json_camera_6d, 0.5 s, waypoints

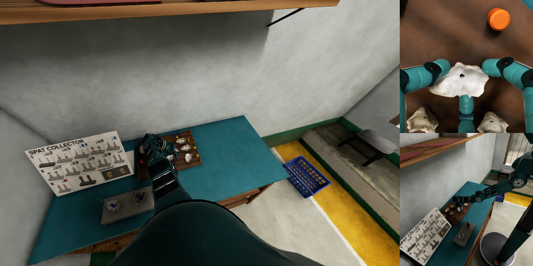R -203 165 896, -1 62 79, -94 27 -23, 44, tips 0 -29 152, 25 15 152, -28 16 152. Base. Camera 826, 0 -64 -77
{"arm": {"position": [-0.203, 0.165, 0.896], "rotation": [0.354, 0.738, -0.574, -0.935, 0.272, -0.227], "gripper": 0.044, "thumb": [0.000, -0.029, 0.152], "index": [0.025, 0.015, 0.152], "middle": [-0.028, 0.016, 0.152]}, "base": [0.000, 0.000, 0.000]}

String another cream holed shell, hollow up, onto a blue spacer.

{"arm": {"position": [-0.202, 0.137, 0.863], "rotation": [0.354, 0.738, -0.575, -0.935, 0.272, -0.227], "gripper": 0.027, "thumb": [0.000, -0.023, 0.151], "index": [0.018, 0.010, 0.150], "middle": [-0.018, 0.010, 0.149]}, "base": [0.000, 0.000, 0.000]}
